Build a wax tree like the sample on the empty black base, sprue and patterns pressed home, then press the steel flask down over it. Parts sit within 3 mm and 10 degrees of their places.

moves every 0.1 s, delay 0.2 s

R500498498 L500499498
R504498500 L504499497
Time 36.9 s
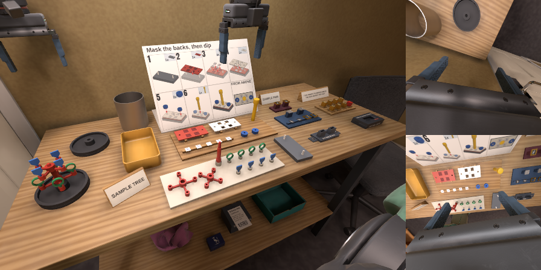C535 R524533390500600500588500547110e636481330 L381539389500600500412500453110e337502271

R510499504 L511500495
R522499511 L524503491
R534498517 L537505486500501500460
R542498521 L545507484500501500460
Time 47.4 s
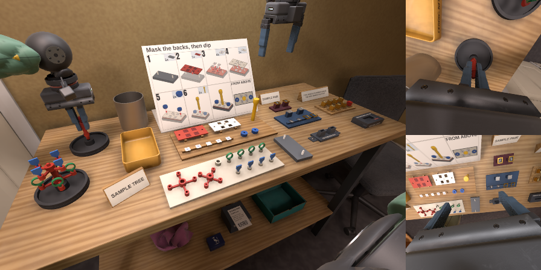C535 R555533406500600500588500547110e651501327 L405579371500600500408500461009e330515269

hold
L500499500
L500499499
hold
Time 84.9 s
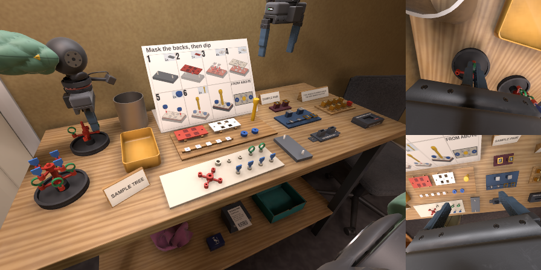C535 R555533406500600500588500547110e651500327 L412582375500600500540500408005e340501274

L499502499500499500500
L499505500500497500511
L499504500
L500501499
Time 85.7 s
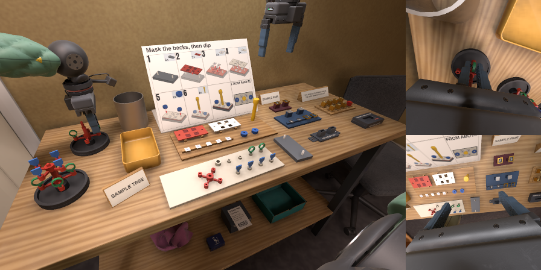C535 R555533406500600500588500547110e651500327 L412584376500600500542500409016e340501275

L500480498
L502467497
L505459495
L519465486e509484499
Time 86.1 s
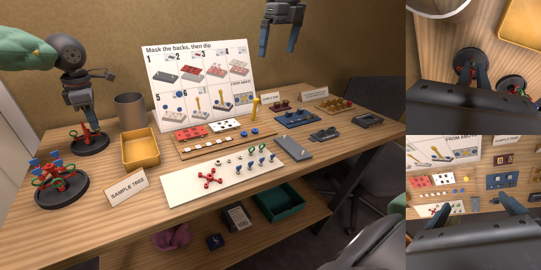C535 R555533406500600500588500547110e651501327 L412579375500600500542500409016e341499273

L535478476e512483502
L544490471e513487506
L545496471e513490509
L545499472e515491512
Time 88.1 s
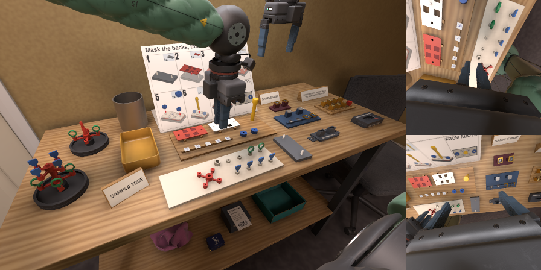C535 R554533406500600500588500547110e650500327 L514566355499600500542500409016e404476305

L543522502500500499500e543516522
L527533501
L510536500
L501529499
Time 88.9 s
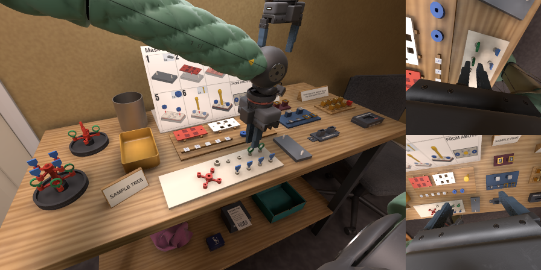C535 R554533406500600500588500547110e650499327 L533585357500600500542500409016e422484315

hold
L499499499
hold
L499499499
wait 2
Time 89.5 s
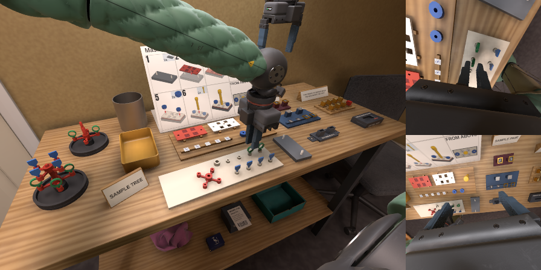C535 R554533406500600500588500547110e650499327 L532585357500600500542500409016e421484315

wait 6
L500498498
hold
hold
hold
L499503499500501500500
L498508499500502500500
L498511498
L499510498
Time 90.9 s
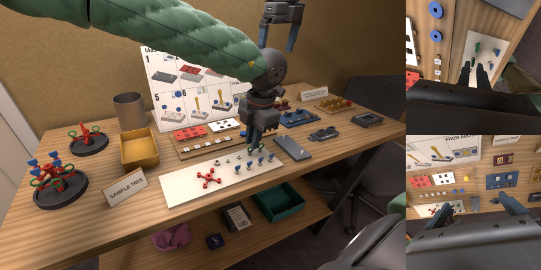C535 R554533406500600500588500547110e649499327 L532586357500600500541500409016e421485316

L500506499
hold
hold
L500498498500501500484
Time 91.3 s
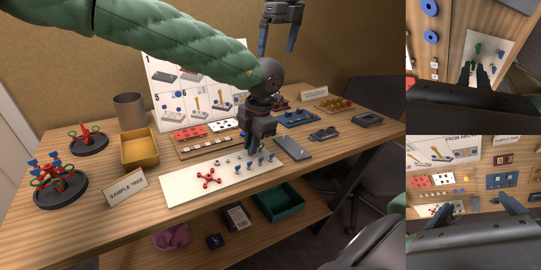C535 R554533406500600500588500547110e650499327 L532590357500600500540500408016e422487317

hold
hold
hold
hold
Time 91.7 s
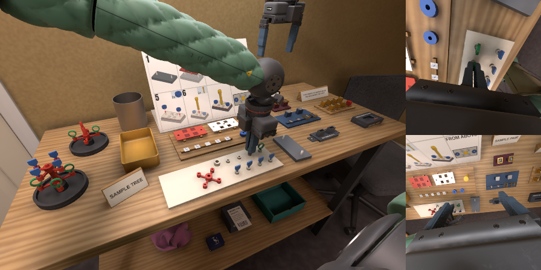C535 R554533406500600500588500547110e650499327 L532590357500600500539500408005e422487317

hold
L499494499
L499489499
L499479499
L500470498e501491495
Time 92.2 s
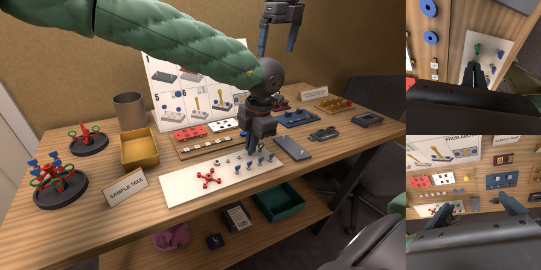C535 R554533406500600500588500547110e649499327 L532590357500600500539500408005e422487317

L499459498
L495451499
L479458500
L463469501
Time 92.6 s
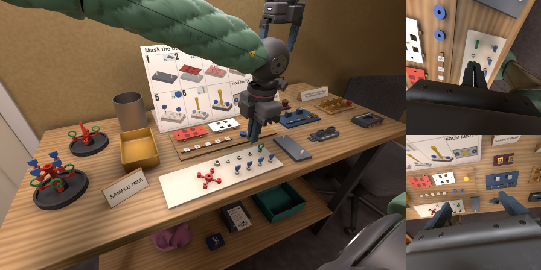C535 R554533406500600500588500547110e650500327 L532575357500600500539500408005e418479312

L452483501
L448493502e461502488
L447498502e462503488
L447498501
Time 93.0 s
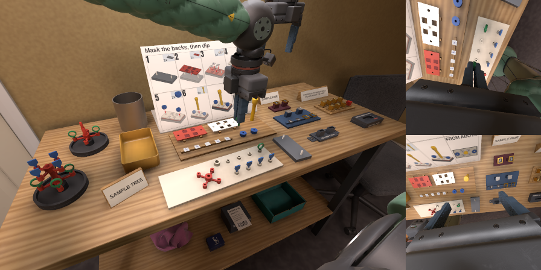C535 R554533406500600500588500547110e649499327 L518564358500600500539500408005e406477307

L448499501
L447499501
L446498502e464508484
L447498501
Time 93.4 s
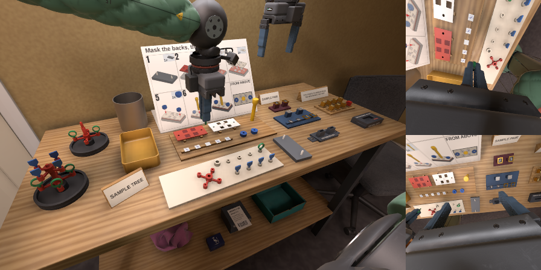C535 R554533406500600500588500547110e650500327 L493564359500600500539500408005e383479298

L448498501
L448499502
L447499502e468511482
L447499502e470510481
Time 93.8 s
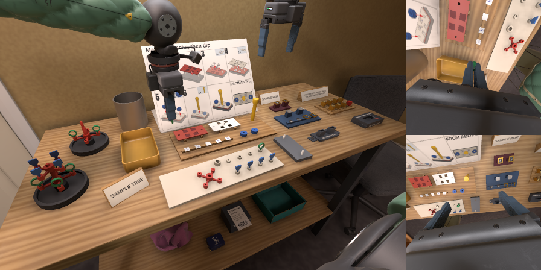C535 R554533406500600500588500547110e650500327 L470564361500600500539500408005e366482288

L446498502e471511480
L448499501e472512481
L446498501e473513480
L447498501e475513481
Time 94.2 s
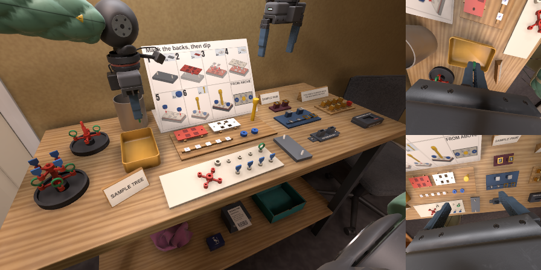C535 R554533406500600500588500547110e651500327 L447564362500600500539500408005e352485277

L447499502e476514482
L448501502e478514483
L449509501e479517485
L455517501e482519489
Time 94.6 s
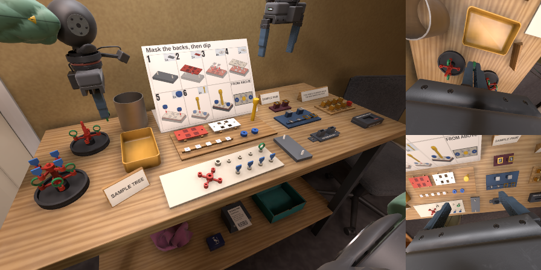C535 R555533406500600500588500547110e651500327 L427564364500600500539500408005e344489270

L470528501e488519498
L486534500
L495528500
L499517499
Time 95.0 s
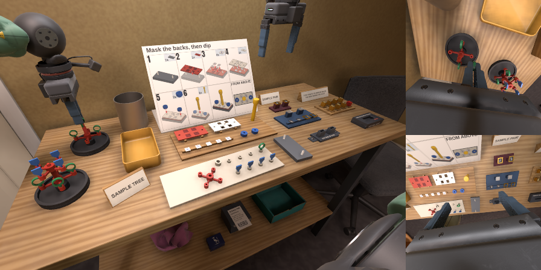C535 R555533406500600500588500547110e651501327 L408574365500600500539500408005e335498264

L500507498
hold
hold
hold
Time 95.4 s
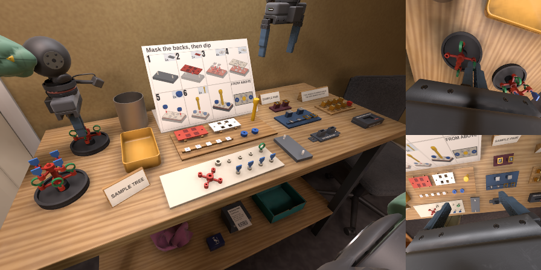C535 R555533406500600500588500547110e651501327 L407581365500600500539500408005e334500264

hold
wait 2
L500500499501499500500
L500501500501498500500
L500502499
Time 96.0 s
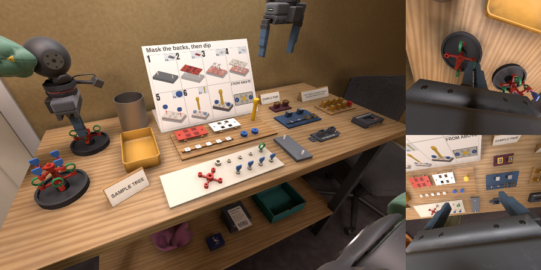C535 R555533406500600500588500547110e651501327 L408581365500600500539500408005e334500264

L500503499
L500504499
L499504499
hold
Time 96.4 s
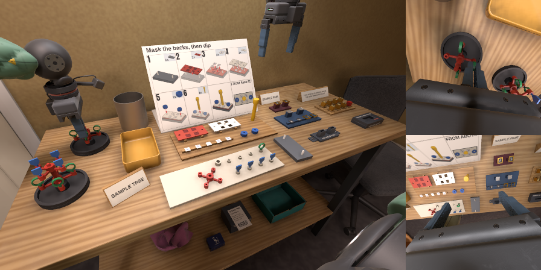C535 R555533406500600500588500547110e651501327 L408582365500600500541500409005e334501265

hold
L500499499
hold
hold
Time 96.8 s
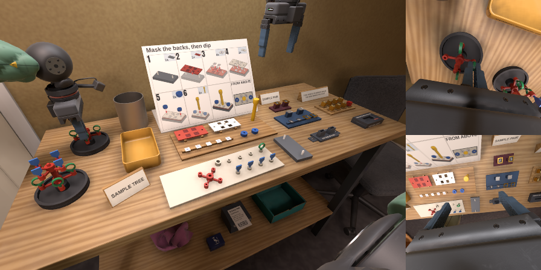C535 R555533406500600500588500547110e651501327 L408583365500600500541500409005e334501265

hold
L499501499
L499504499
L499506499
L499508499
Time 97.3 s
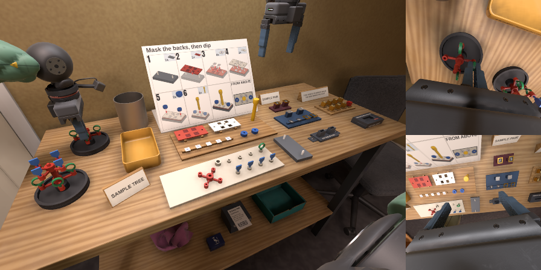C535 R555533406500600500588500547110e651501327 L408584365500600500541500409005e334501265

L499508499
L499507499
L499502499
L499496499e504498504
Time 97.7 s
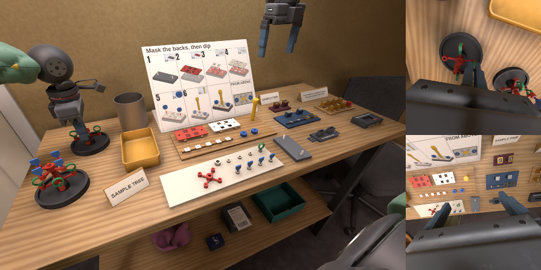C535 R555533406500600500588500547110e651501328 L407584366500600501541501409005e333502266

L499493499
L500492498
hold
hold
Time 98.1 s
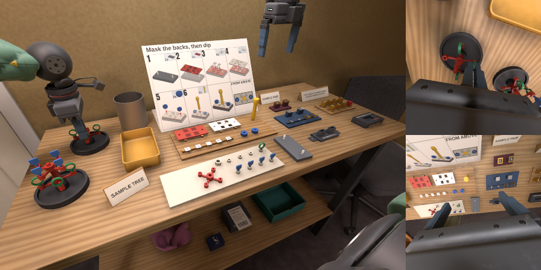C535 R555533406500600500588500547110e651500327 L407582365500600500541500409005e334500265

hold
hold
L499502499500502500500
L499504498500504500511
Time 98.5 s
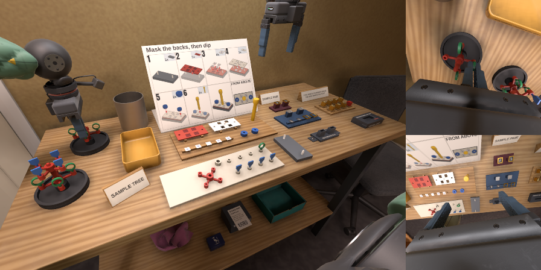C535 R555533406500600500588500547110e651500327 L408582365500600500541500409005e334500265

hold
L499500499
hold
hold
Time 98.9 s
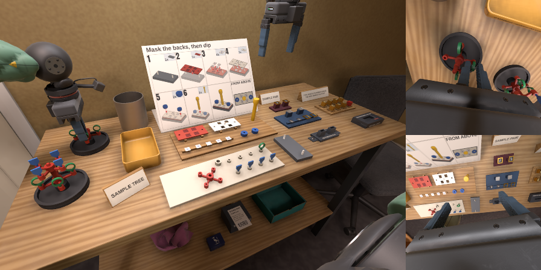C535 R555533406500600500588500547110e651500327 L407583365500600500538500407016e334501265

hold
L500490498
L500479498
L504465499
L511457498e511483503
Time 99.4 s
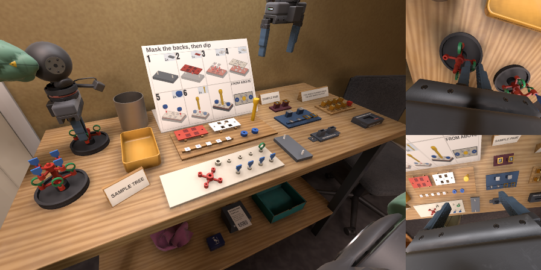C535 R555533406500600500588500547110e651500327 L407581365500600500538500407016e334500264

L528466498500499500500e518481513
L545482498e523486524
L554494498e526490530
L555498498e528492531
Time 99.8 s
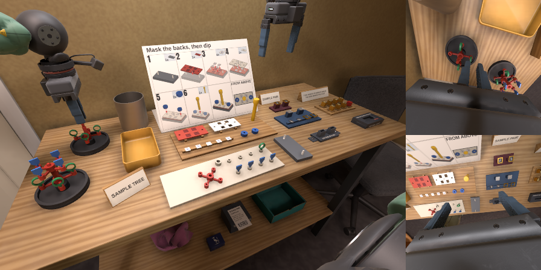C535 R555533406500600500588500547110e651501327 L416567365500600500538501408016e340492267

L555499497500499500500e529492532
L554499496e531493532
L555498496e533493531
L556498497500499499500e535495532
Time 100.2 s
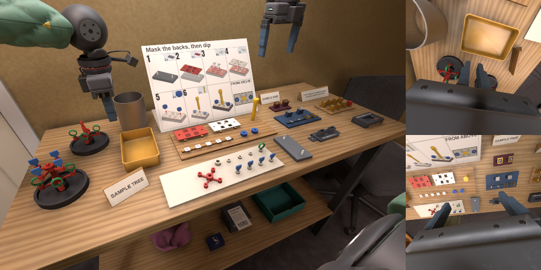C535 R555533406500600500588500547110e651500327 L440566364499600500539500408016e352486278

L556498498e537495531
L554499498e538495530
L554499497
L555498497
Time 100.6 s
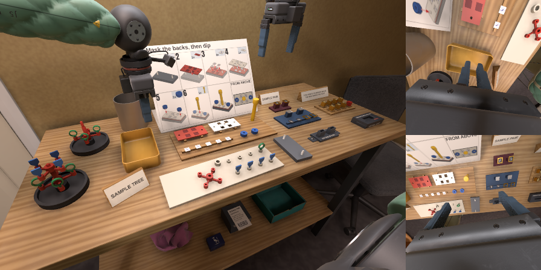C535 R554533406500600500588500547110e651500327 L461566363500600500540500408016e364483287

L555499497500499500500
L556498497e546498526
L556499497e547498524
L554499498501499499500e546501523
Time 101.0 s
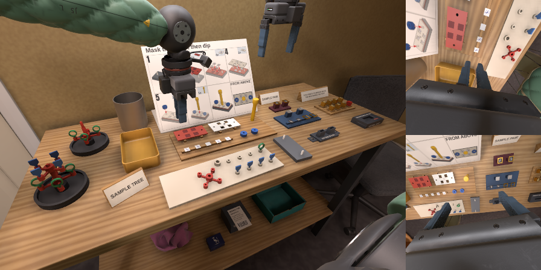C535 R554533406500600500588500547110e650500327 L488566362499600500541500409016e386480300

L555499497e547502522
L554498497
L554498497
L554501497500499500500
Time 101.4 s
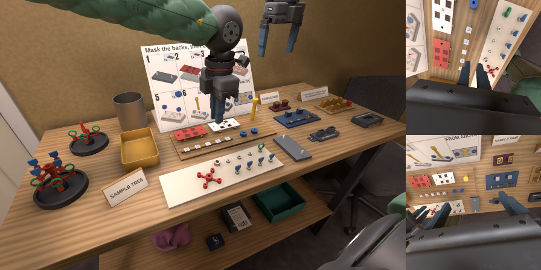C535 R554533406500600500588500547110e650500327 L513566361500600500542500409016e405478308

L552510498
L545520498e546514517
L529531498501499499500
L512537498
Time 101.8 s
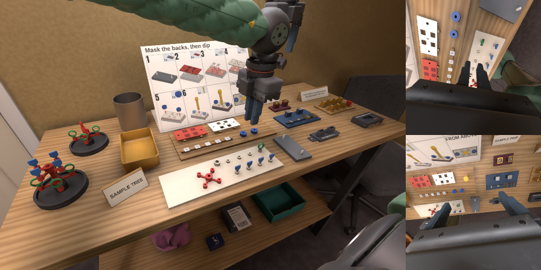C535 R554533406500600500588500547110e650500327 L533568361499600500543500410016e421480313

L502530499
L499518499
L500509498
hold
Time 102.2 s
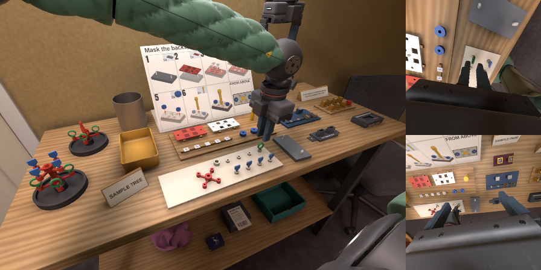C536 R553533406500600500588500547110e649499327 L541583361500600500544500410016e429486317

hold
hold
hold
hold
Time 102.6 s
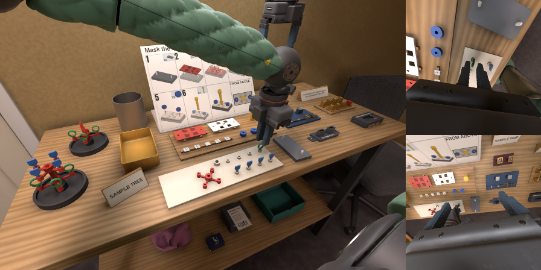C535 R554533406500600500588500547110e649499327 L541585361500600500543500410016e430486318

hold
hold
L499503499500502500500
L498508499500504500500
L498511498
